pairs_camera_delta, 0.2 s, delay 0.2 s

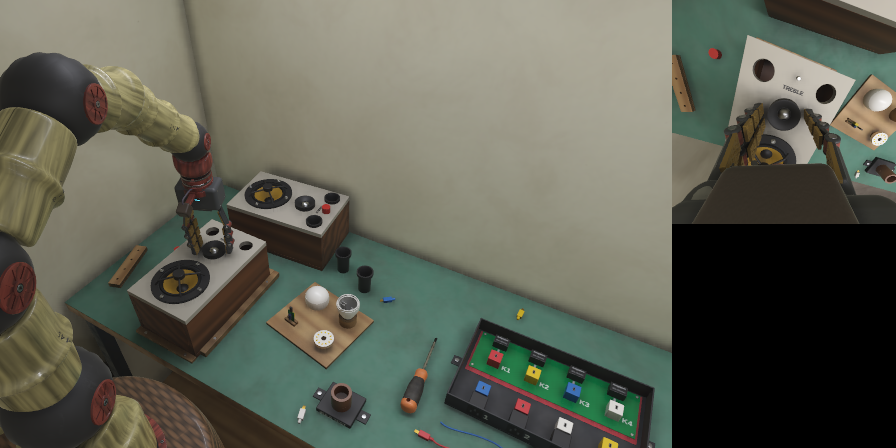R -288 47 1176, 1 76 65, 99 8 -11, 65. Base. Camera 954, 0 -76 -65

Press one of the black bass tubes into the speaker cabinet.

position x=+13 y=-23 z=-19 rotation rx=+10.8 ry=+3.5 rz=+1.3
